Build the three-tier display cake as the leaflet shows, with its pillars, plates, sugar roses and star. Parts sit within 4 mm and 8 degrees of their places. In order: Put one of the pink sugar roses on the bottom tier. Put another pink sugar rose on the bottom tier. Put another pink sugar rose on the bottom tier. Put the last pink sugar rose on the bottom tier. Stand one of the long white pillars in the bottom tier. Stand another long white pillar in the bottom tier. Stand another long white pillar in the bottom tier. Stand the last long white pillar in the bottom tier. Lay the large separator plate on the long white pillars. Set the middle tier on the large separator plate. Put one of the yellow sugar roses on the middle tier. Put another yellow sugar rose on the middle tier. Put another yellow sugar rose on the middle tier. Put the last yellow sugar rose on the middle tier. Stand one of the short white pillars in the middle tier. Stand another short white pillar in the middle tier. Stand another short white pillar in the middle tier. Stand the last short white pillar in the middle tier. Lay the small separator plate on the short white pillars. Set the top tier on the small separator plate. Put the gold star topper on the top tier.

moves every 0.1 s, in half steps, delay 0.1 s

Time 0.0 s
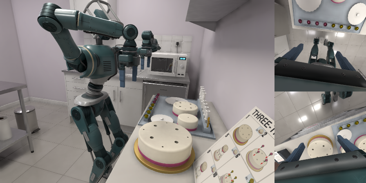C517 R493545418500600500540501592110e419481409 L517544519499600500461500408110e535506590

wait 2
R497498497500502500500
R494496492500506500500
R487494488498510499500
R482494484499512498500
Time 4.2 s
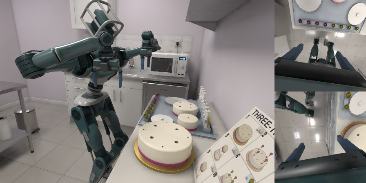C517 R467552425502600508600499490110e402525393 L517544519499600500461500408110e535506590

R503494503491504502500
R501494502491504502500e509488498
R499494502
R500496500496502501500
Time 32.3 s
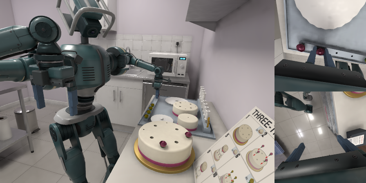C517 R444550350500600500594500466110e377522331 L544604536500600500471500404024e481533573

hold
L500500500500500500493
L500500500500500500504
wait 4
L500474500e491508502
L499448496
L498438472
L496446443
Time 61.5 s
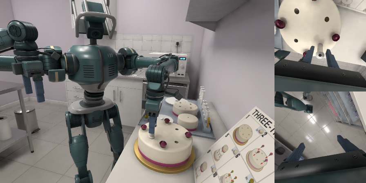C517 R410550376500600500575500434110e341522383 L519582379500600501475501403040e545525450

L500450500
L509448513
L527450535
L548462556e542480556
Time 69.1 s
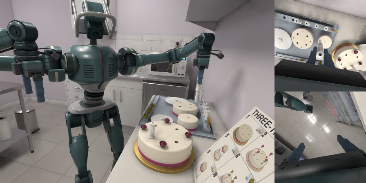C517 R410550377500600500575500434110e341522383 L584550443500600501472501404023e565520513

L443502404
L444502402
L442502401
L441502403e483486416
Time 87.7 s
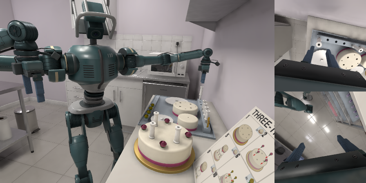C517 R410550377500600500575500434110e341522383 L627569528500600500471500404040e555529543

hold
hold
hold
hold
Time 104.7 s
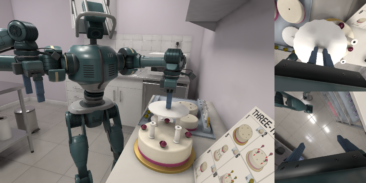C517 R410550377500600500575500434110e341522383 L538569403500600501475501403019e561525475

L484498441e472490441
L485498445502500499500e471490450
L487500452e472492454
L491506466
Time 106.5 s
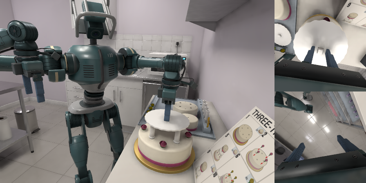C517 R410550376500600500575500434110e341522383 L534574388500600503475503403036e553526459

L498478501
L497458497
L475450484498502499500
L448456470498506499500
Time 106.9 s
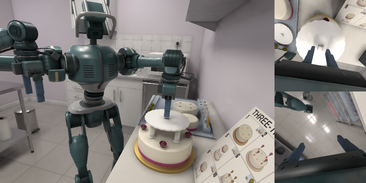C517 R410550377500600500575500434110e341522383 L533568388500600502475502403036e552524459

L428470456498508499500
L419488449498506499500e449488445
L428498456498506501500e454490453
L449500468
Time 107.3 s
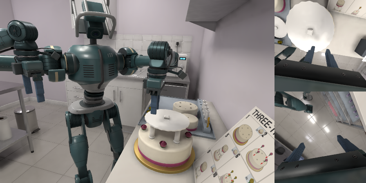C517 R410550376500600500575500434110e341522383 L518563378500600501470501405036e544521449

L472500481
L490500493498502499500
hold
L501500502500500500500
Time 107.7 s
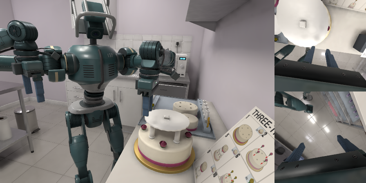C517 R410550376500600500575500434110e341522383 L513563375500600500468500405036e539520444

B500500501
L500500500 B500499507
B500499519
B500499533
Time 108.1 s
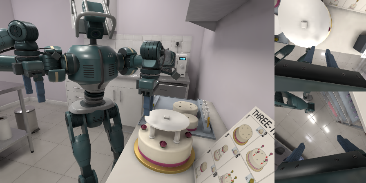C517 R411550376500600500576500435110e342522382 L514563376500600500470500405036e539520445

B501499546
B501499557
B500498566
B500498571
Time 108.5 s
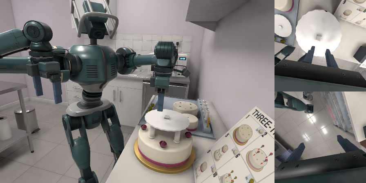C517 R427550373500600500585500447110e355522371 L528563388500600500484500401036e543520458

B500498576
B501498577
B501498575
B501498570
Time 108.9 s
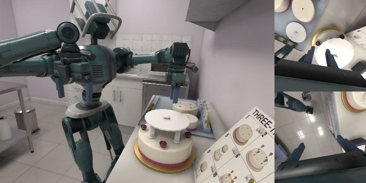C517 R450550374500600500594500467110e380522356 L546563411500600500506500400036e545520482

B500498564
B500498556
B500499544
B500500531
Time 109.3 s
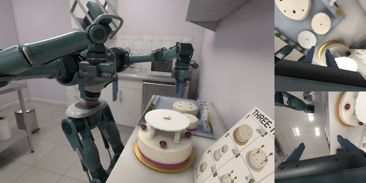C517 R469550378500600500599500485110e405522347 L556563432500600500524500403036e542520502

B500500518
hold
hold
hold
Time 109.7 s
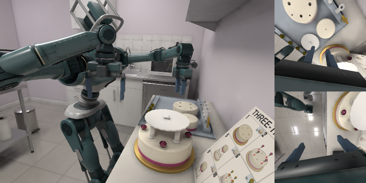C517 R473550380500600500599500489110e413522345 L558563437500600500528500404036e540520509

hold
hold
R521508519504502499500 L507504512497496503504
R543516538507504498500 L515510527494490507510
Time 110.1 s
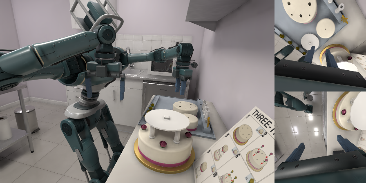C517 R474550380500600501599500489110e413522345 L558563437500600500528500404036e540520509

R568524558511506497500 L523516540493484510500
R580528568514508496500 L526518545491482510508
R585530571514508496500 L527518550490482512500
R587530574514508494500e588492512 L528518552490480512507
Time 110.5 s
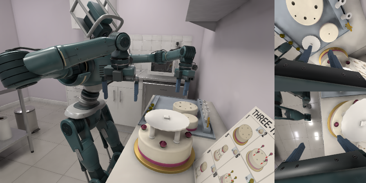C517 R488555392502600509599499484110e426520345 L563566446493600494539497408054e543523518

R588530574516508494500e587494517 L530520555490480514500
R587530574516510494500 L528518552488480513507
R587530574516510494500 L530520553490480514500
R587528574516508494500 L530518553490480512507
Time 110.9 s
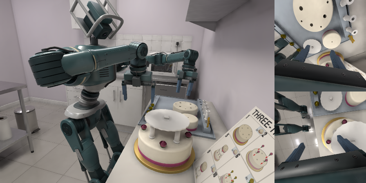C517 R507562407506598519597498477110e446519348 L569570457486598484553494415068e543529530

R588530574514508494500 L530518555490478512500
R588530574514510494500 L530518555490478514507e494512548
R587528572514510494500e569512541 L530518553490480514500
R587528572516508494500 L531518551488480511507
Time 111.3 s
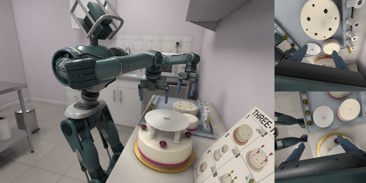C517 R526568423511595529596498471110e463523356 L576574468480595475566494425082e542532541

R589526572516508494500 L530518553488480511500
R587530574514508494500 L532520555490480514507
R589528572514510494500 L532518553490480514500
R589528572514510494500 L532518553490480512507
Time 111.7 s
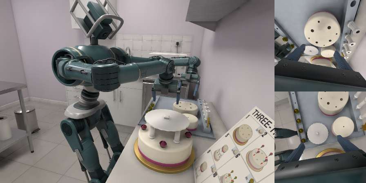C517 R544574438516591538594498465110e478527367 L582578480476590464577495436096e540536549

R589528572516510494500 L531518551490480512500
R589528572516508494500 L531518551490480512505
R589526572514508494500 L527522548490482512500
R586528569514508494500 L523524540491484510500
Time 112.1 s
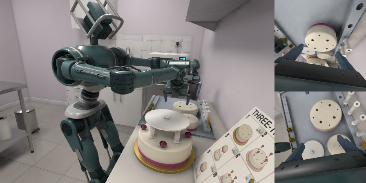C517 R563580453521586547591500459110e489534382 L589582491474585454586498449109e539539554

R564536552510508495500 L517528528494490507500
R539542530507506496500 L511528514497494503500
R517528511 L503520503
hold
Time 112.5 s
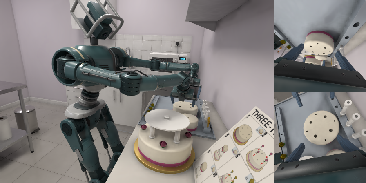C517 R575588462525582551589501455110e496540397 L592588496474582449589500455109e538542555

L500500500
R501500498
R503504497 L500504500
R503520488 L497524495
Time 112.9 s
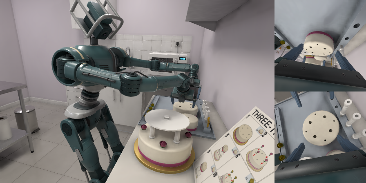C517 R575588462526582551589500455110e496541397 L592588496474582449589500455109e538542555

R505540483 L493548489
R505556485 L493564489
R503560497 L496566493
R502548507 L498552493
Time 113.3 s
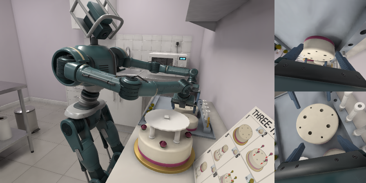C517 R576597459526582552589500455110e495545398 L591599494474582449589500455109e537546554

R505530512 L497536491
R506514514 L493518488e501502498
R508504515 L492506485
R505500510 L495500490
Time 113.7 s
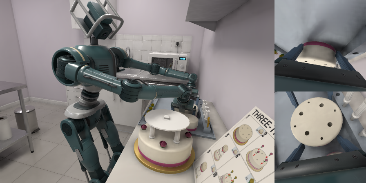C517 R577603462525582551589500455110e496549402 L590605492474582449589500455109e537550552

hold
hold
R503480509 L495480490
R502460507 L495460488
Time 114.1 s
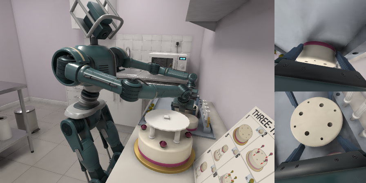C517 R577603462525582551589501455110e496549403 L590605492475582449590500456109e537549553

R501438502 L492440483
R495428494 L486428477
R486418477 L475420457
R474416455502500499500 L464418437
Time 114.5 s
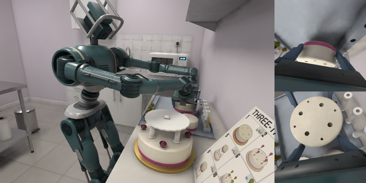C517 R576591460525583550589500455110e496543399 L589593490475583449590500456109e537545555

R464424437 L453426419e507474492
R460434425 L448436409498502501500
R457442420 L445444404
R457448418 L444448402498502501500
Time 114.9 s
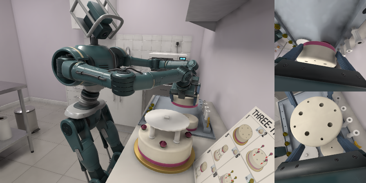C517 R569578447525583550590500456110e490536383 L582580477475583449590500456109e539540554

R458448417 L444450402
R458448417502500501500e447478438 L442450401498502501500
R456450416e444478442 L442452401
R457452414e443482446 L440452399
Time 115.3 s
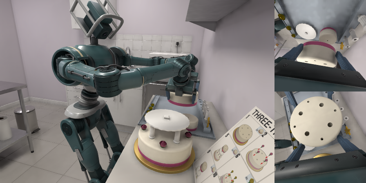C517 R558566426524583550590500457110e479532368 L571569456476583449591500458110e541537546

R455458414504500499500 L438460398498502501500
R455464412 L439464396
R454474409 L437474396e505482426
R454480409 L438480394e500482423
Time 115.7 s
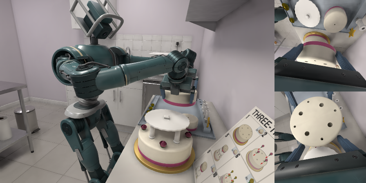C517 R547559406524582551591500458110e466530357 L560561436477583449591500459110e543533533

R453484407 L436486393e495490417
R453486407 L436488393496504501500e492492414
R453490407 L433492395
R456494410502502501500 L437494398
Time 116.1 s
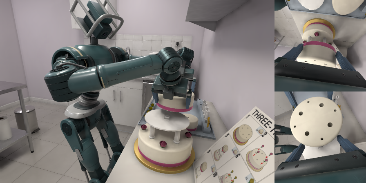C517 R536557386524582552591500458110e453530350 L549559416477583449591500459110e543530517

R467510434 L448510422498504501500
R482524461501502498500 L463524449
R496520486 L476522474
R502506501
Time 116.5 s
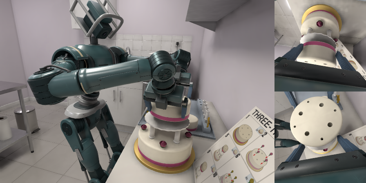C517 R529559373523582552591501459110e444531347 L542561403477583449592500460110e539530503

R505498506 L488498492
hold
hold
hold
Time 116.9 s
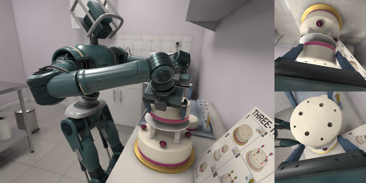C517 R528560372523583551591500459110e443531347 L542563402477583449591500459110e539530503

R500504508 L483506495
R493512508501504498500 L478514496496506501500e502504507
R495516509 L480518496e501510502
R502514509 L485514495e500510500
R506514508 L489514495
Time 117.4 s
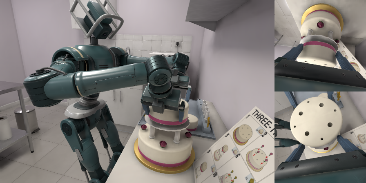C517 R527563372523583551591500458110e441532346 L540565402477582448591500459110e540531504

R507514506 L489514495
R505508506 L488508492
hold
L489500495
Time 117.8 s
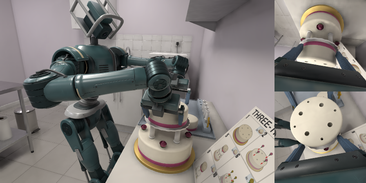C517 R527566372523583551591500458110e441533346 L540568402477582448591499459110e540533504

hold
hold
R501500498 L493500504
R498498491 L497496512
R496490486 L500480513
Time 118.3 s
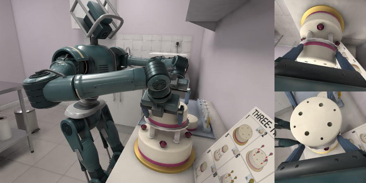C517 R527566372524583551591500458110e441533346 L540568403476582448591499458109e540533505

R495478488501502498500 L503460509
R496456493 L500438506
R497442497e501476498 L500426506500502500497
R487446500507500498500e491482495 L499434523503508497500
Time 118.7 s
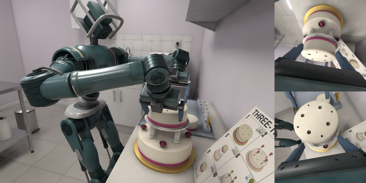C517 R526559370525582551590499457110e440532346 L540558405476582448590500457109e540530506

R474458503514500496500e471494493 L500450544504514493490
R468476503522500490500e457508491 L498474564508522488500
R470488504527502487500e448516493 L497490579511530484492
R466496502531502486500e443518494 L498500589511534484500
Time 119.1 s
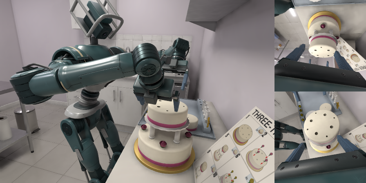C517 R521552370530574560590499457110e435530345 L540550415475585454584495446094e541523510

R462498501534500485500e438514496 L500502592511532484492
R458500502534500485500 L499502594513532483500
R458500502531500486500 L499502594513534483493
R458498502531500486500 L500502592511534484500e501488554
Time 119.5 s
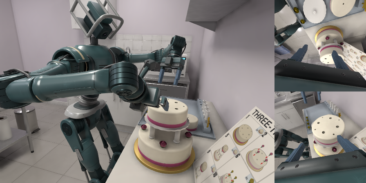C517 R513551371537555575590499456110e422533344 L540550434477591467568491427078e543522522

R458498500534502485500 L501502594511534484492
R456498500533502487500 L499502594513534483500
R456498500531500486500 L500500592513534483492
R458500500531500486500 L502500590513532485500
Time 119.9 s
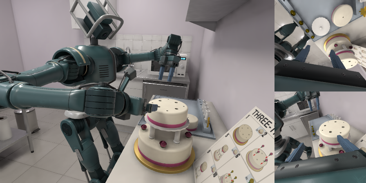C517 R504550371543532585589500455110e410535345 L540550454481596480547491412063e543521534

R461500499529500486500 L502502592511532484492
R467498499524500490500 L502502592511534483500e484492566
R475498499517500492500 L502500592513534483493e478476567
L502500590513532485500e474474567
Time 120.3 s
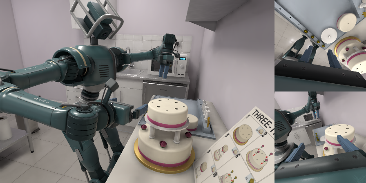C517 R496550371545512589589500455110e403533347 L540550473490599491523493403047e540520547

R496502499502500499500 L502500586513530485496e470476566
R500500500 L503500568510524488500e474484551
L501500546507518492500
L501500523
